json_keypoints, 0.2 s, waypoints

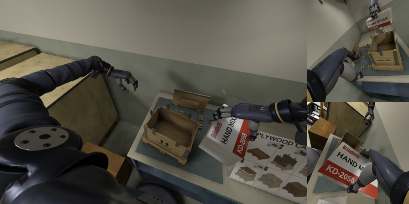R 458 -117 338, 0 0 -100, 17 99 0, 96, tips 15 -17 120, 21 115 118, 5 115 120, -12 115 117, -27 105 102. L 490 399 286, 2 -37 -93, -52 79 -33, 33, tips 15 -23 124, 24 -71 125, 7 -71 125, -10 -40 66, -22 -39 60. Base. Camera 120 38 733, 58 33 -74, 49 -87 0
{"right": {"points": [458.6, -116.3, 457.7, 448.2, -173.8, 337.9, 468.2, -59.6, 337.5], "thumb": [15.0, -17.4, 120.1], "index": [21.3, 115.1, 118.4], "middle": [4.5, 114.9, 120.5], "ring": [-12.0, 115.1, 117.3], "little": [-27.3, 104.8, 101.8]}, "left": {"points": [486.9, 443.6, 396.9, 475.8, 419.6, 276.9, 503.5, 377.8, 294.5], "thumb": [14.5, -23.0, 124.1], "index": [23.9, -71.1, 125.2], "middle": [6.5, -71.2, 124.8], "ring": [-9.9, -40.4, 66.2], "little": [-21.5, -39.0, 59.8]}, "base": [0.0, 0.0, 0.000]}

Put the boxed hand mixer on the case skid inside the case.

{"right": {"points": [456.9, -94.3, 469.9, 438.2, -149.2, 349.9, 475.8, -39.4, 349.9], "thumb": [11.9, 16.4, 124.6], "index": [20.5, 91.2, 124.6], "middle": [4.8, 100.4, 123.3], "ring": [-11.3, 107.6, 119.4], "little": [-28.0, 107.3, 99.2]}, "left": {"points": [486.2, 444.1, 397.2, 475.2, 420.1, 277.2, 503.0, 378.1, 294.9], "thumb": [14.6, -23.7, 124.1], "ring": [-10.4, -40.3, 66.5], "little": [-21.3, -39.2, 59.7]}}
